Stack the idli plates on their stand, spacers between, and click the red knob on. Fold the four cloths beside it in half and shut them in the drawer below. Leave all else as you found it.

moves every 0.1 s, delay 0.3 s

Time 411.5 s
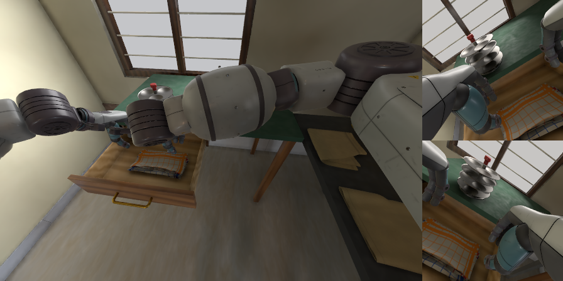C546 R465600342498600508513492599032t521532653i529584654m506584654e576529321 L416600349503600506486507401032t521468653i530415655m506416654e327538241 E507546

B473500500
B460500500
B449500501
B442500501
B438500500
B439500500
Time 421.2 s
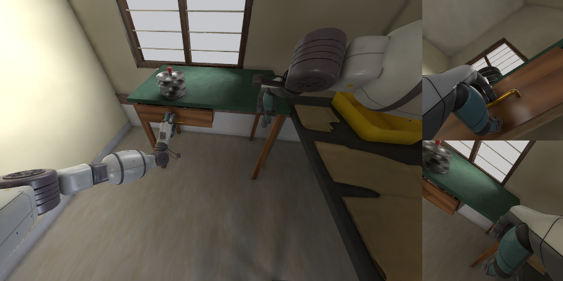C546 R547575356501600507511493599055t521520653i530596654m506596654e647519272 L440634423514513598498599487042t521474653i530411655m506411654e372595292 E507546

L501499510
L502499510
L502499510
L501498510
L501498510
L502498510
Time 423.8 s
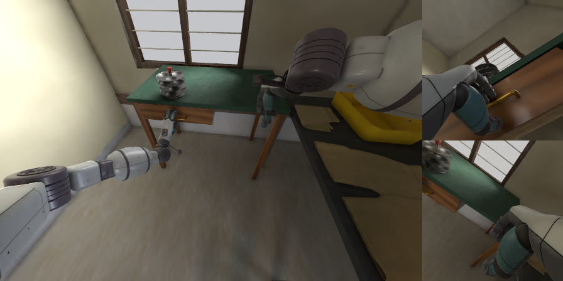C546 R547575356501600507511493599055t521520653i530596654m506596654e647519272 L441634430515512598498599488045t521474653i530406655m506411655e377597295 E507546

Rt500492500i500507500m500507500 L497499481499499501500t500511500m500490500
L496499473t500510500i500497500m500491500
L495499469499500500500
L494497469498500500500i500501500e478491484
L494493471496499500500e475486484
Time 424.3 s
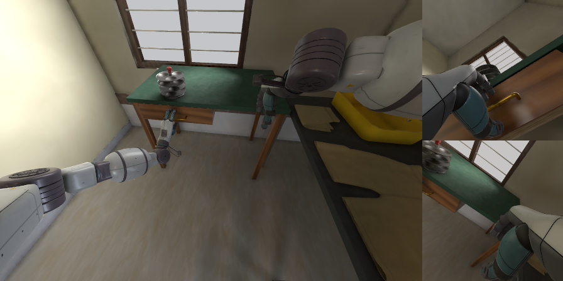C546 R547575356501600507511493599071t521512653i530604654m506604654e647519272 L441633426513514598498599486066t521483653i530394655m505400655e373596292 E507546

L494489473493499501500
L493486475489500502500
L491481478486500502500
L491479479484500502500
L492478479484500502500
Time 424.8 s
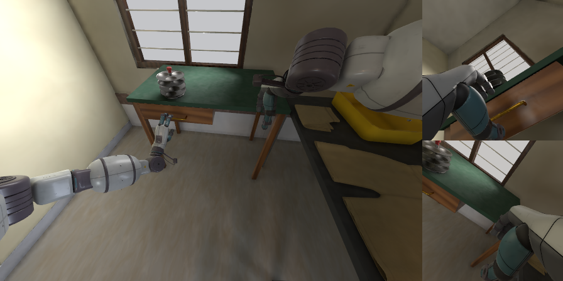C546 R547575356501600506511493599074t521511653i530605654m506605654e647519272 L438631410512521597498598479075t521490653i530394655m505395655e360590282 E507546

L492478479484500502500
L492478481484499502500e478465484
L492477484484499502500e481465486
L493477487484500501500e484468487
L495478490484500501500
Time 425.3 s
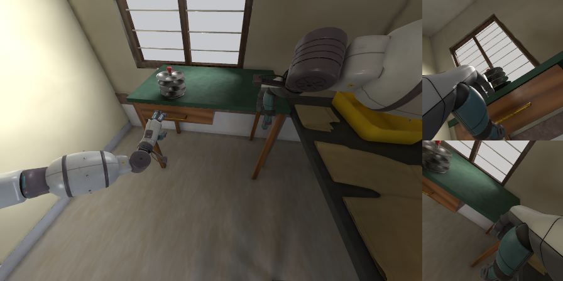C546 R547575356501600507511493599074t521511653i530605654m506605654e647519272 L433621397509548587494588452075t521490653i530394655m505395655e345574271 E507546

L496478493484500502500
L496477494484501502500
L495476494484501501500
L495476494484500501500
L495477495483500502500
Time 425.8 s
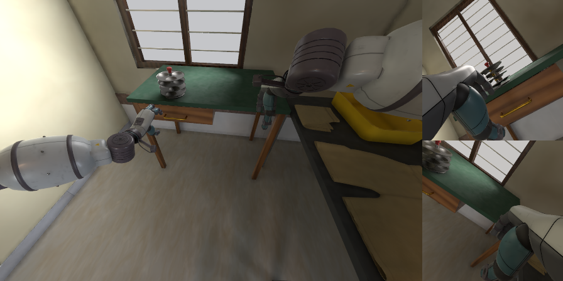C546 R547575356501600507511493599074t521511653i530605654m506605654e647519272 L430611390507572570493570429075t521490653i530394655m505395655e337559266 E507546

L496477495483500502500
L497477494484500502500
L496477494484500502500
L496478495484500501500
L497480496486500501500e503486509
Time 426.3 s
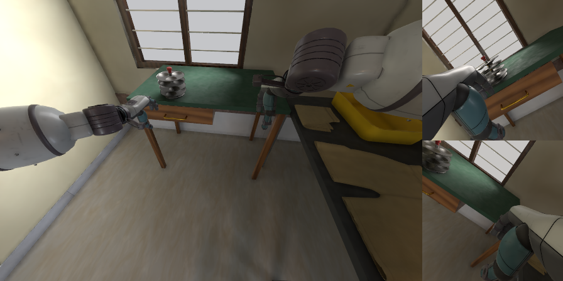C546 R547575356501600507511493599074t521511653i530605654m506605654e647519272 L427599386504589545491546411075t521490653i530394655m505395655e335548264 E507546

L498484497488500501500
L499488497491500501500
L499493498494500501500
hold
hold
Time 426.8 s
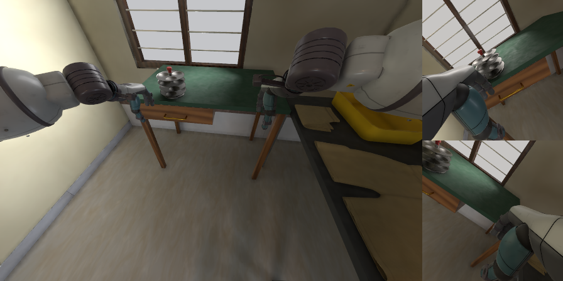C546 R547575356501600507511493599074t521511653i530605654m506605654e647519272 L426588382502598521489521403075t521490653i530394655m505395655e336541268 E507546

hold
hold
hold
hold
hold
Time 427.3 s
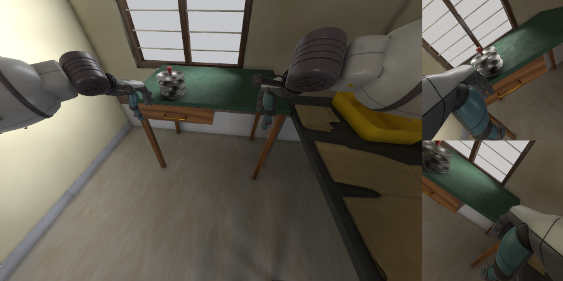C546 R547575356501600507511493599074t521511653i530605654m506605654e647518272 L425586382502599516489516402075t521490653i530394655m505395655e337540269 E507546

hold
hold
hold
hold
hold
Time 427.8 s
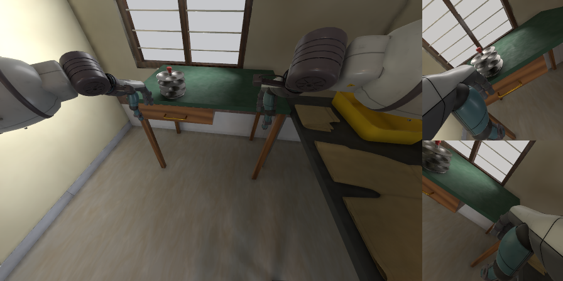C546 R547575356501600507511493599074t521511653i530605654m506605654e647519272 L425587382501599516489516402075t521490653i530394655m505395655e337540269 E507546

done
